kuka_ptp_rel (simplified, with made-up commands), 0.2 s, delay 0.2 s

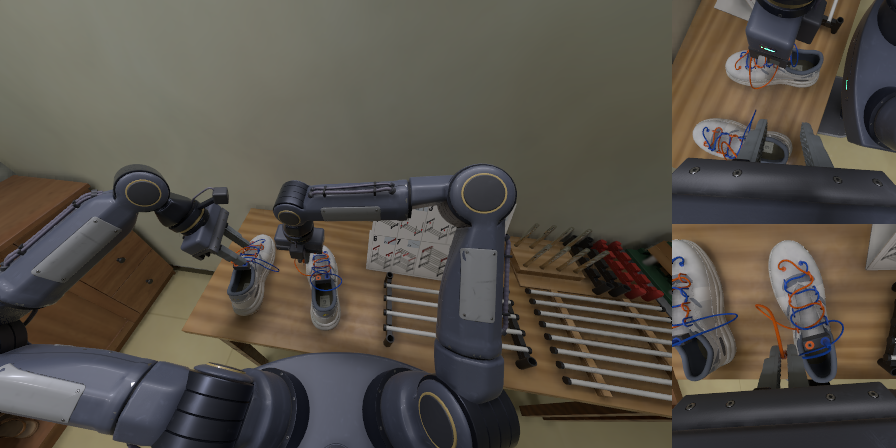R joints -11 52 54 93 -55 78 88, 385 90 1013, 8 3 -100, -10 -99 -4, 8. L joints 77 50 116 110 -41 90 -39, 349 223 1098, 4 -44 -90, -99 -11 0, 40. Torso joints 526. Base. Head 0 49. Camera 51 2 1537, 66 0 -75, 0 -100 0

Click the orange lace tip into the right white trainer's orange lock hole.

R: PTP_REL {A1 2.17, A2 -1.42, A3 0.30, A4 5.87, A5 -5.42, A6 -3.67, A7 -1.58}
R: GRIP(0.0)
L: PTP_REL {A1 -0.05, A2 -0.09, A3 0.07, A4 -0.15, A5 0.09, A6 0.11, A7 0.01}
SET_torso({t1 -1.0})
